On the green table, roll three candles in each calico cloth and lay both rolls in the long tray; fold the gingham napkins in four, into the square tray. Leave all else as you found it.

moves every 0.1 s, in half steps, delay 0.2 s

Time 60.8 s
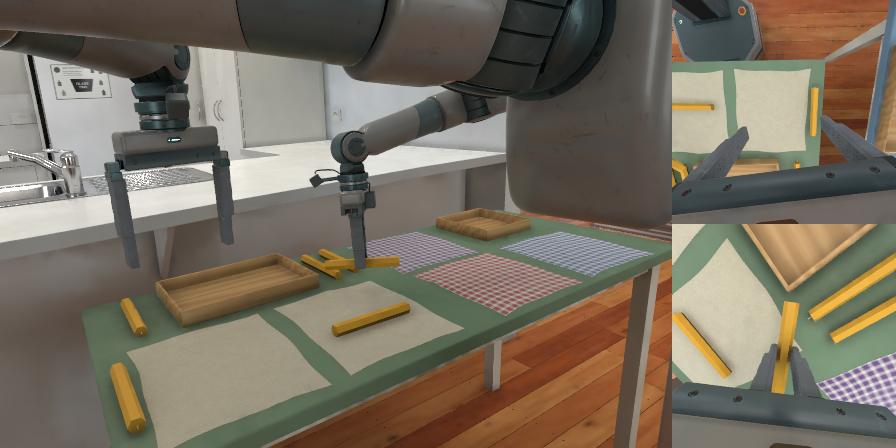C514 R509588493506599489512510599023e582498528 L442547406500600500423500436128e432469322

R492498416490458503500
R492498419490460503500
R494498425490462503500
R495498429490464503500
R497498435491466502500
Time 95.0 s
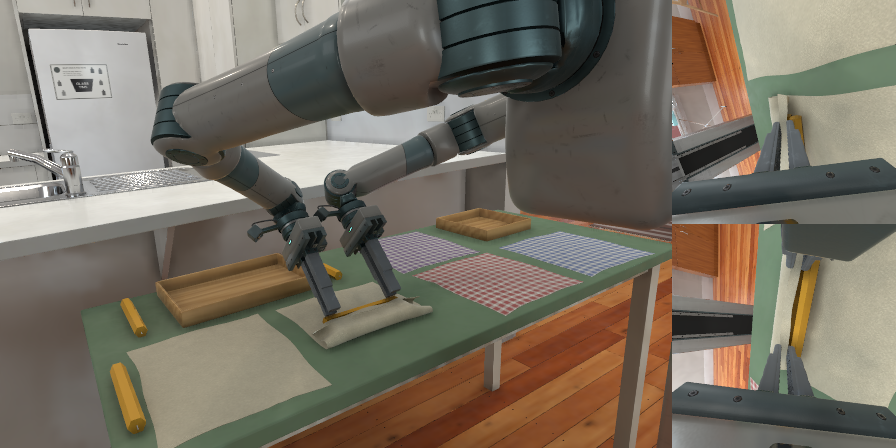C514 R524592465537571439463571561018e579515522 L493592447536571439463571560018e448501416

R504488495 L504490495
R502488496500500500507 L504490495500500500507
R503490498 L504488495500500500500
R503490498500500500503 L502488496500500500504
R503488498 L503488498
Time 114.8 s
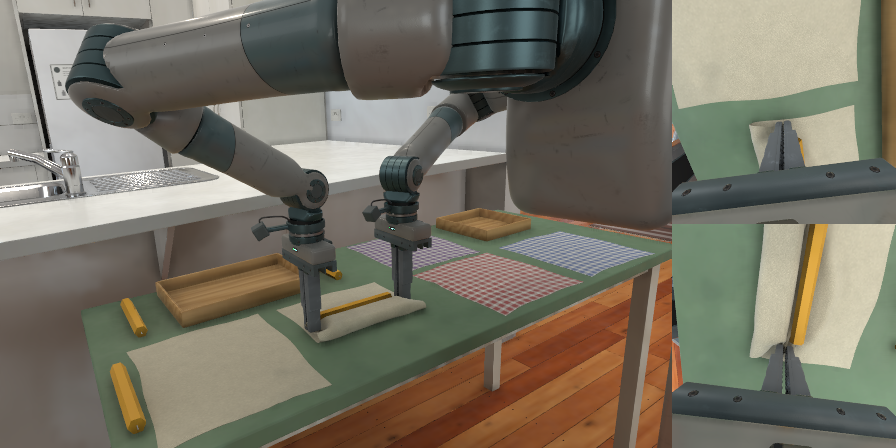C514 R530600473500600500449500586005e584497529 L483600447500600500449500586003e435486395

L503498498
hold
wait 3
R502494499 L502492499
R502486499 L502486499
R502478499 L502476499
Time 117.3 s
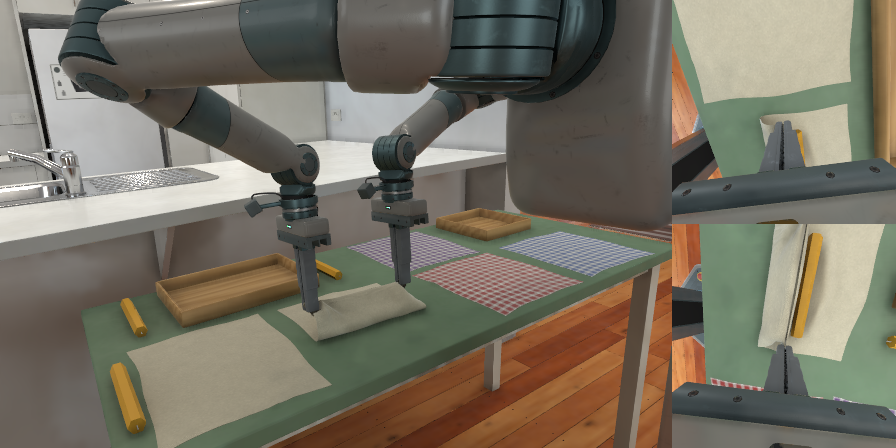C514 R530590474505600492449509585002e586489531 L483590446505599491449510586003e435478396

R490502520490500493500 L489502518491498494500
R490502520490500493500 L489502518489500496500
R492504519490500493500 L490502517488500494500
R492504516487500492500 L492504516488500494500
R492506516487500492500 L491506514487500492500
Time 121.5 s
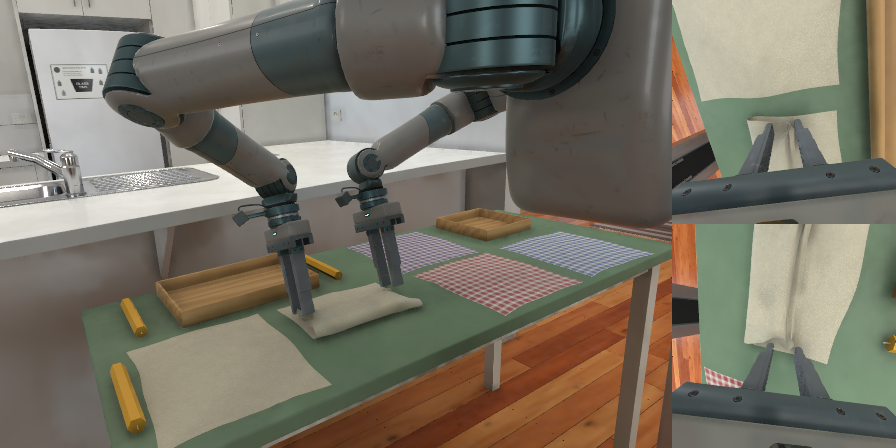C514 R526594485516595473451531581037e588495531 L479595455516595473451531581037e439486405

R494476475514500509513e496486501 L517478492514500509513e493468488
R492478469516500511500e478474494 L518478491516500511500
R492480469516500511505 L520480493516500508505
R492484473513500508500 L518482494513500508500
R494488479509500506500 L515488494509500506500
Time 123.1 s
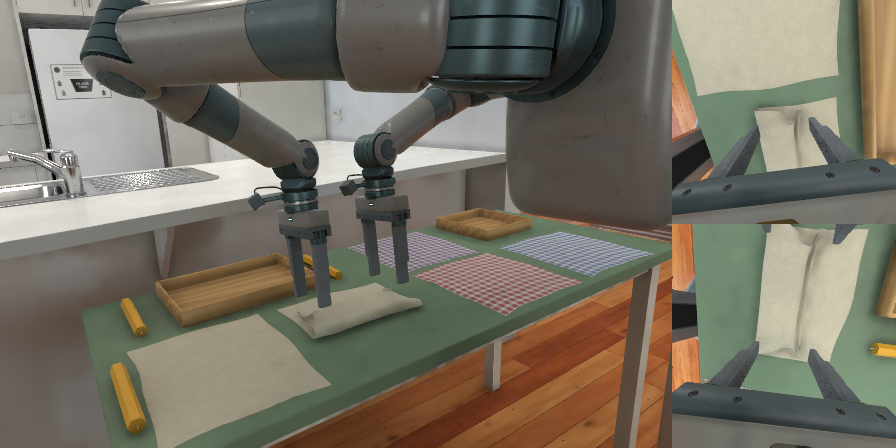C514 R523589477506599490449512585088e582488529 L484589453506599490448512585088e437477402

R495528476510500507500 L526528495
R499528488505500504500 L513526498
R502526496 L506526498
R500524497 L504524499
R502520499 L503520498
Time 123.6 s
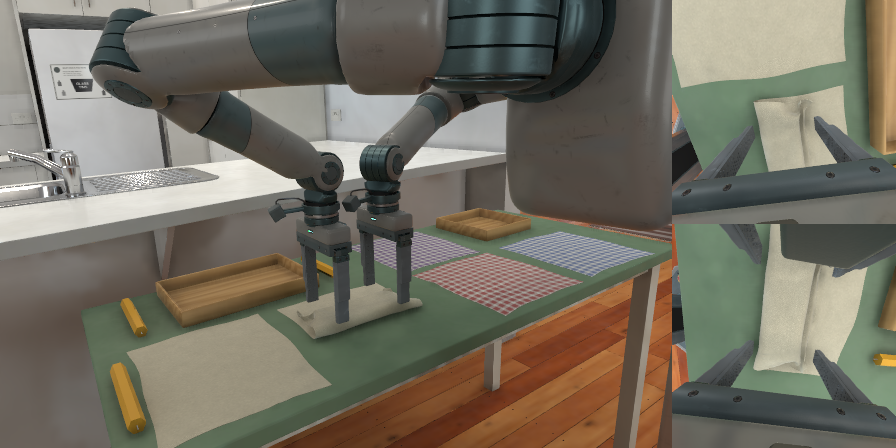C514 R521595471500600500448500586106e574492525 L490595453500600500449500586106e439482404

R502516499 L502516499
R502514499 L502514499
R502510499 L502510499e503502508
R502508499e496502498 L502506499e505502504
L502502499e501504502
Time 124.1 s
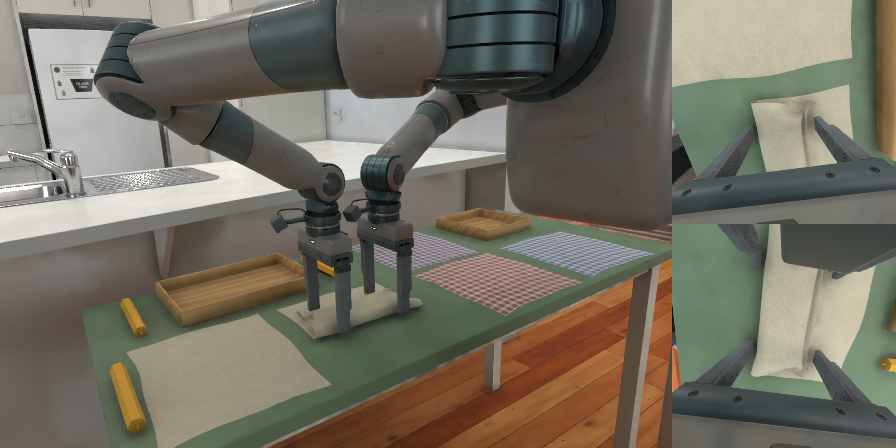C514 R521599470500600500448500586106e574495525 L491599453500600500449500586106e439485405

L502500499e502502503
hold
hold
hold
hold
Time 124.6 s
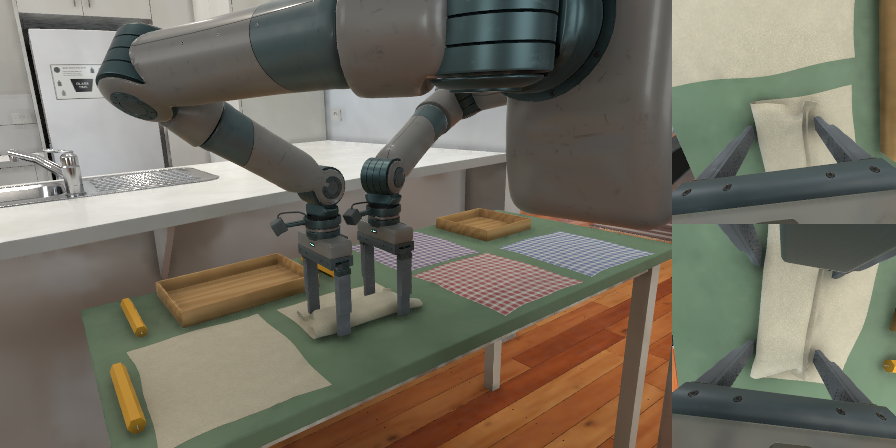C514 R521600471500600500449500586106e574495524 L491600452500600500449500586106e439484405

hold
R503498498500500500497 L503498498500500500497
hold
R503498498 L505498496
R505498496500500500497 L505498496500498500497
L505498496
R504500495500500500497 L504498495500500500497
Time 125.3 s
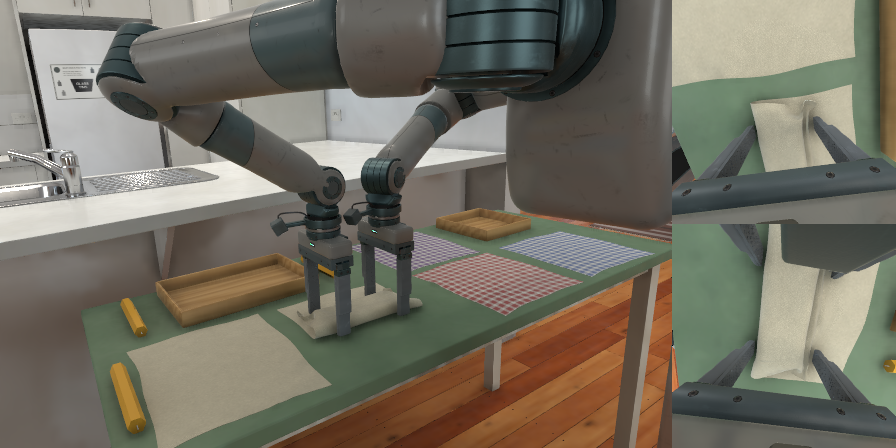C514 R521600470500600500449500586100e574495524 L491600452500600500449500586100e439484405

R504500495 L504498495
R504498495500500500497 L504498495500500500497
R505498496 L505498496
R505498496500500500497 L505498496500500500497
hold
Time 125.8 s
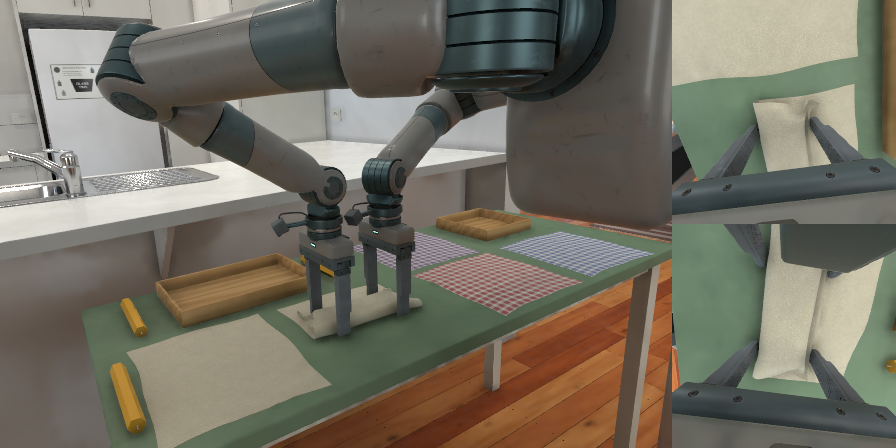C514 R521600470500600500449500586094e574495524 L491600452500600500448500586094e439485405

R502498499500500500497 L502498499501500502497
hold
R502498499500500500497 L502500499500500500497
hold
R502498499500500500497 L502498499500500500497
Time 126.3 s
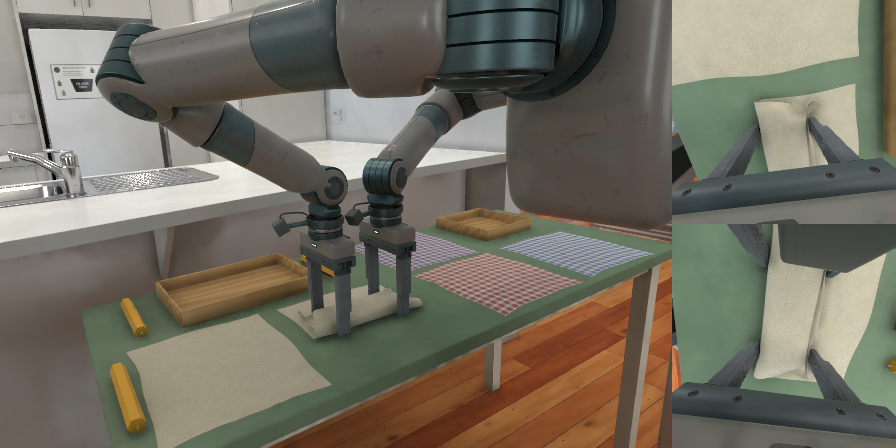C514 R522600469500600500449500586085e574495524 L492600451500600500448500586085e439485405

L502498499
R502500499500500500497 L502498499500500500497
hold
hold
R502498499
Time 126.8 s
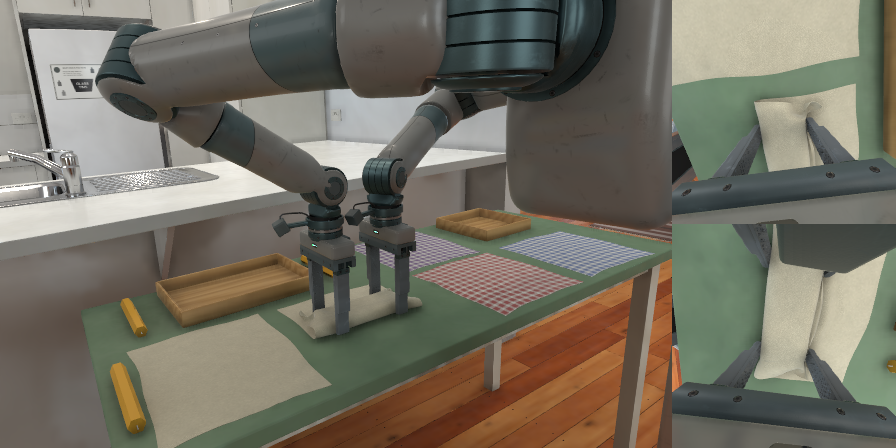C514 R522600469500600500449500586079e574495524 L492600451500600500448500586079e439485405

R502498499501500502497 L502498499500500500497
hold
R502498499500500500497
hold
hold
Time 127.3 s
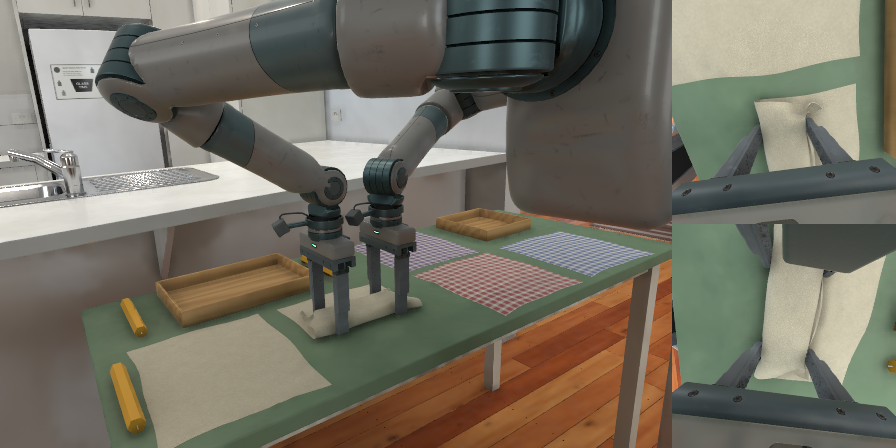C514 R522600469500600500448500586074e574495524 L492600451500600500448500586076e439485405

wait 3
R502498499501500502503
hold
hold
R503498500500500500497
hold
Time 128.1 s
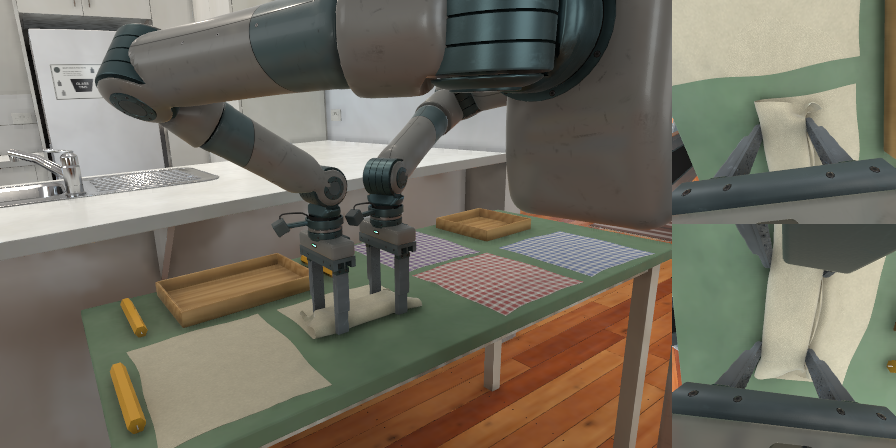C514 R522600469500600500448500586077e574495524 L492600451500600500448500586076e439485405

R502498499500500500490
hold
R502498499500500500508
hold
hold
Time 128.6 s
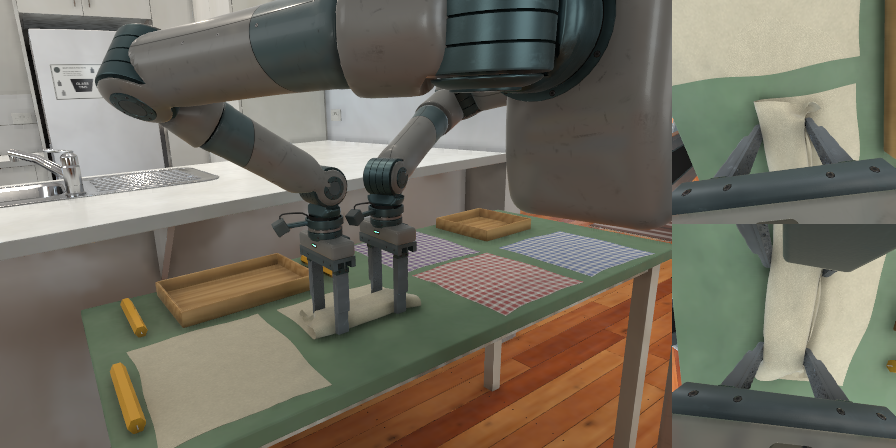C514 R522600469500600500448500586067e574495524 L492600451500600500448500586076e439485405

hold
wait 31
R502498499500500500497 L502498499501500502497
L502496499
R502496499 L502496499500500500497
R502496499500500500497
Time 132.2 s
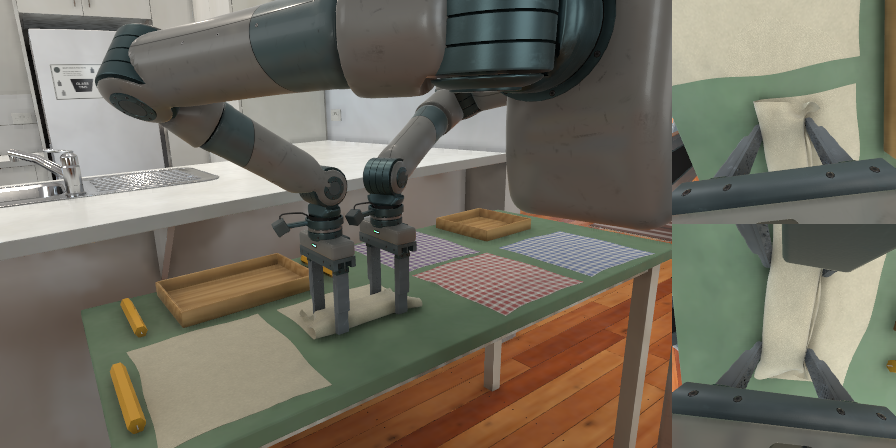C514 R522600469500600500448500586074e574495524 L492600451500600500448500586074e439485405

hold
hold
hold
R502498499500500500497 L502498499501500502497
L502496499
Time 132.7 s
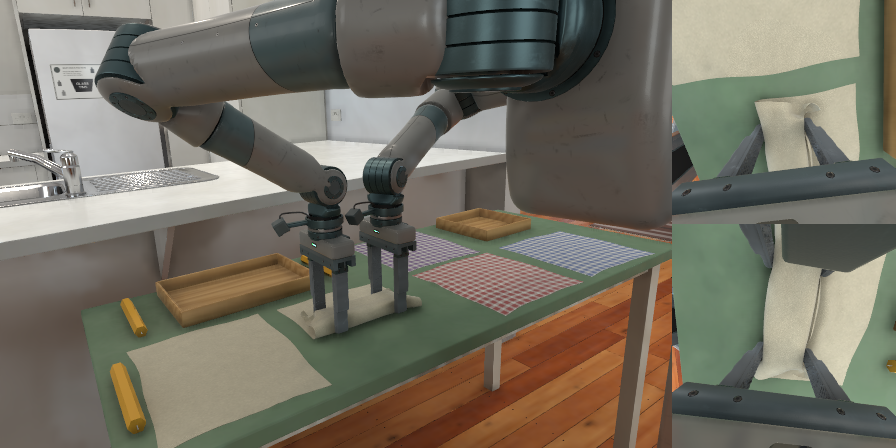C514 R522600469500600500448500586070e574495524 L492600451500600500448500586071e439485405

R502498499500500500497 L502496499500500500497
hold
hold
R500496500
hold
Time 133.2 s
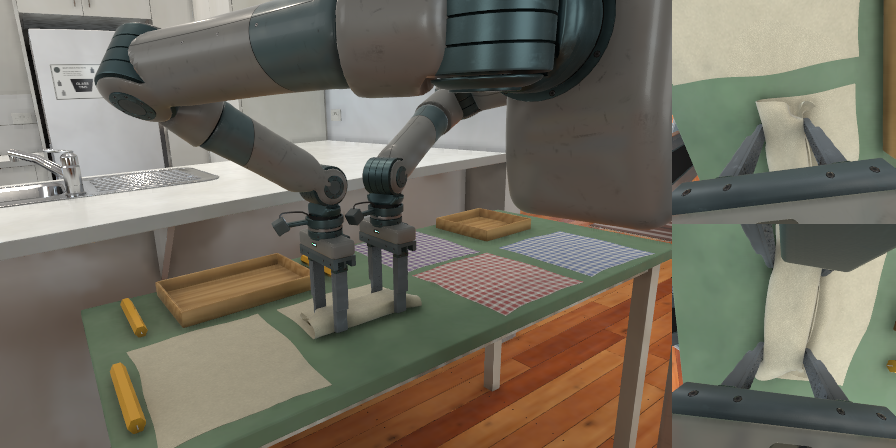C514 R522600469501600500449500586067e574495524 L492600451500600500448500586067e439484405

hold
hold
R502498499
hold
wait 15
R502498499500500503491 L502496499500500500492
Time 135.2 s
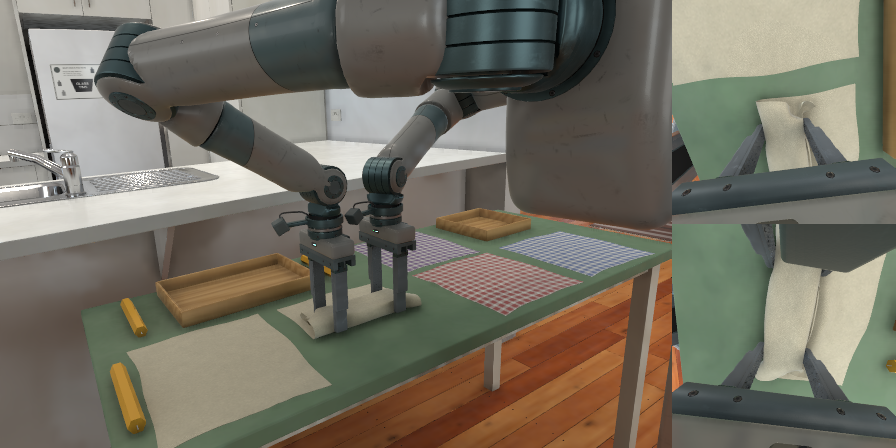C514 R522600469501600500448500586067e574495524 L492600451500600500448500586067e439484405

R502496499500500503517 L502496499501500502517
R500496500
R501494502500500500517 L502494499501500502515
R501484502500500500500 L500486500
R501474502 L500474500
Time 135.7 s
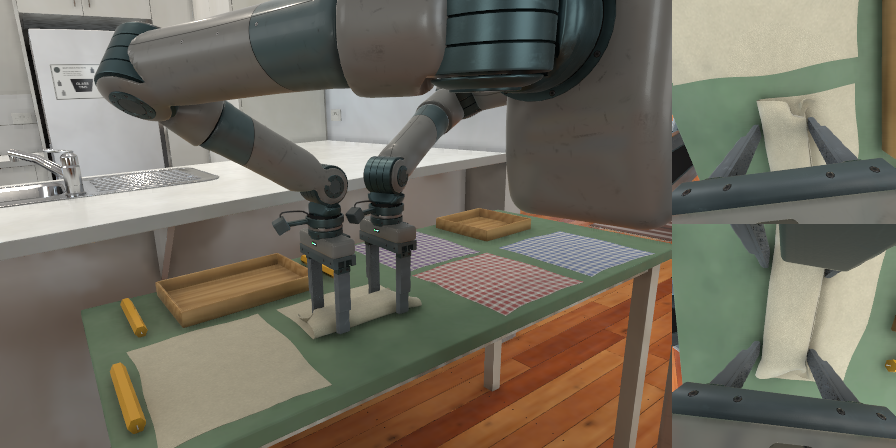C514 R522599469499600500448500586085e574494525 L492599451499600500448499586086e439484405

R501464502 L501464502
R501462504500500500493 L498462501500500500492
R503466510 L491468504
R506476521500500500484 L479476506500500500483
R508484534 L466482508
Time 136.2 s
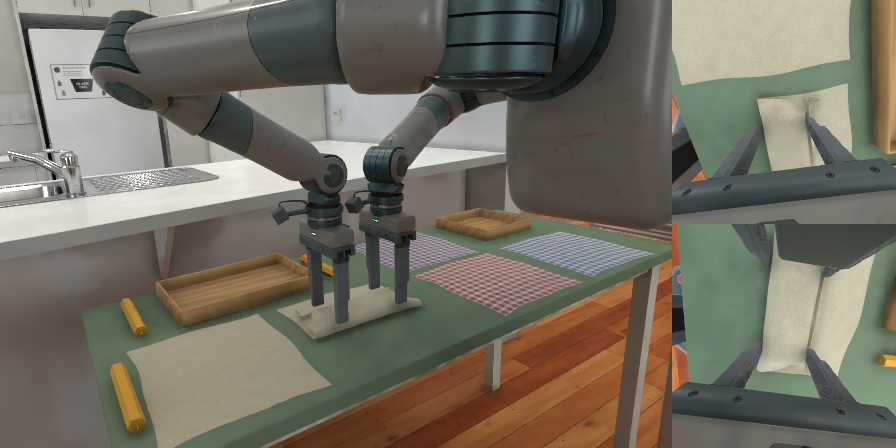C514 R522594470499600500448500586078e575491525 L491594452499600500448499586078e439481404

R512488543500500500493 L457488509500500500492
R512490543 L458490511
R512494536 L466492508
R508496521 L478494504
R506498511 L488496501500500500500
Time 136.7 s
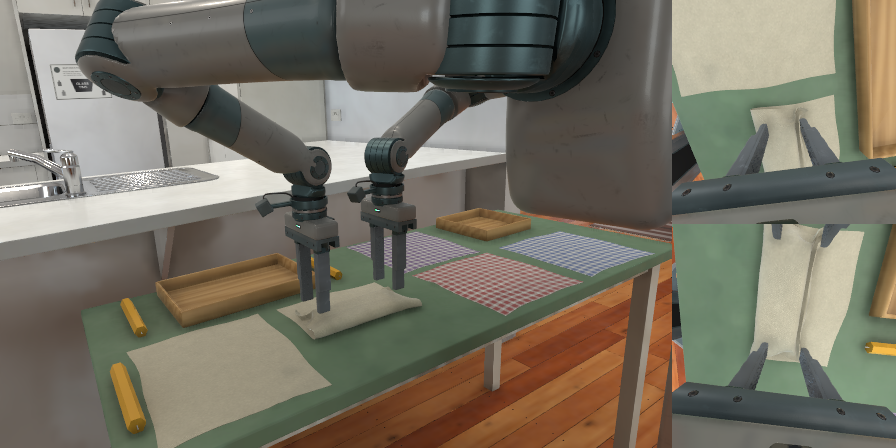C514 R523591478499600500448500586056e582488529 L483591454500600500448500586056e436478400

hold
hold
hold
R497504510500500500487 L495506506500500500487
R494510519500500500474 L489512516500500500474e506508511
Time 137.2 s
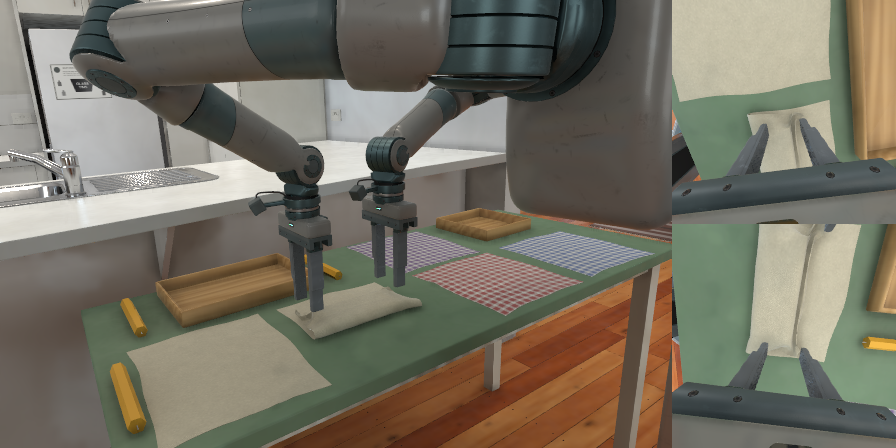C514 R524591479500600500448500586056e583487529 L482591454500600500448500586056e436477399

R490518527e500504500 L484520522e505514514
R490524527e499510498 L482524523e508516517
R493524520 L486524515
R499526508 L493526508
R501524502 L498526501
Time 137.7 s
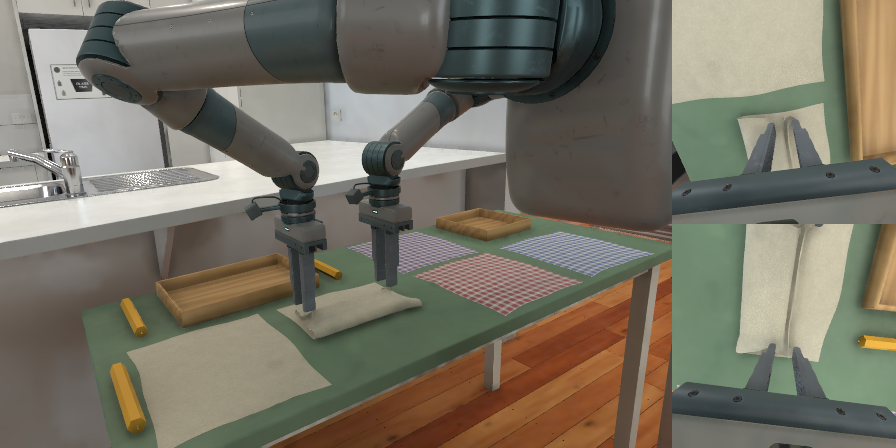C514 R522594484500600500448500586030e583488529 L479594458500600500448500586030e437479400

R502522499 L500524500
R502518499 L502518499
R500514500 L502512499
L503508498
hold
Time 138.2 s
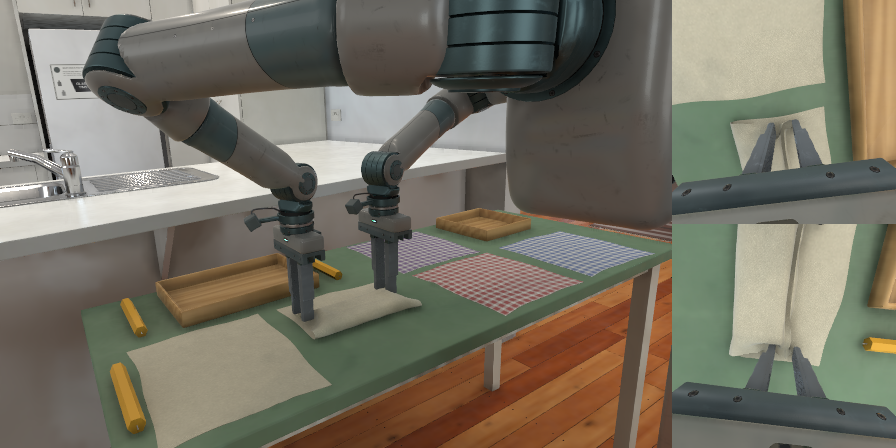C514 R522599485500600500448500586030e583492529 L478599458500600500448500586030e437483402

L502500499
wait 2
R502500499500500500492 L502498499500500500490
L502498499500500500490
R503498498
hold
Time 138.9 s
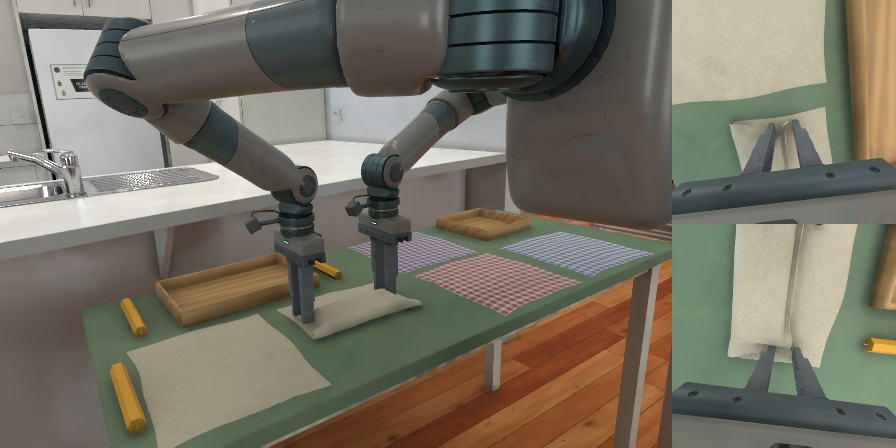C514 R522600485500600500448500586025e583493529 L478600458500600500448500586021e437483402

R502498499500500500490 L502498499500500500492
R502498499500500500490 L503498498
R502498499500500500503 L503498498500500500503
hold
hold
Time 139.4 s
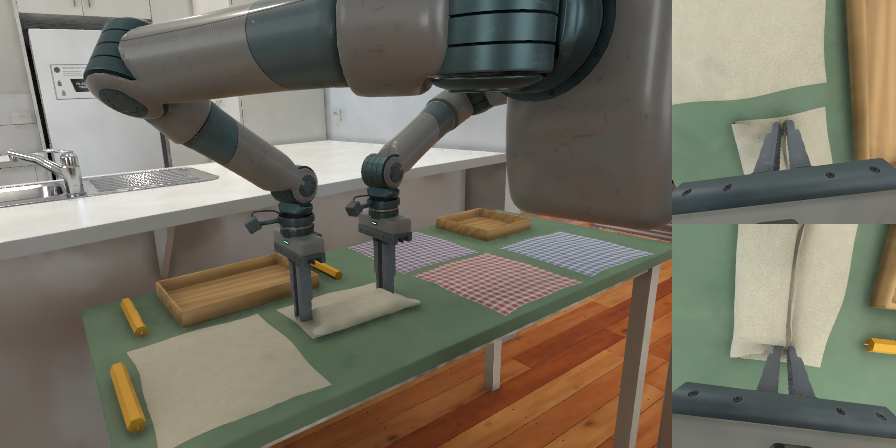C514 R522600484500600500448500586012e583493529 L478600458500600500448500586012e437483402

R502498499500500500492 L502498499500500500492
L500498497500500500492
R500500497
R500500497500500500504 L502498499500500500504
R502500496500500500495 L502500499500500500495
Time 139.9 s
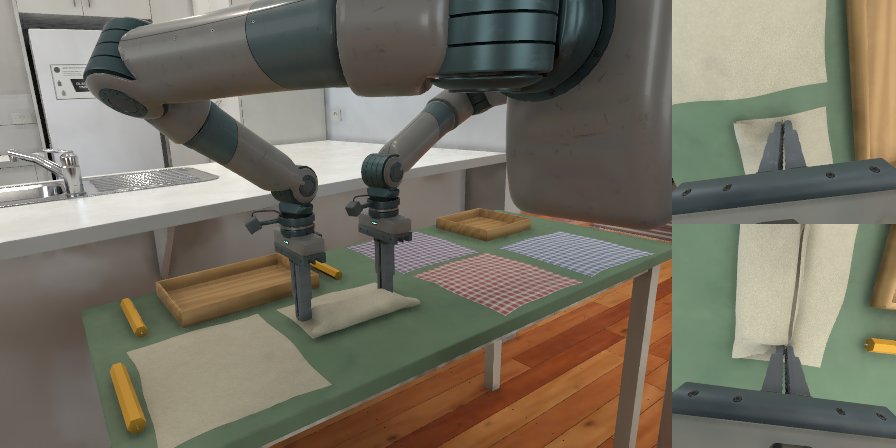C514 R522600484500600500448500586005e583493529 L478600458500600500448500586005e437483402

hold
L503500498
hold
hold
hold
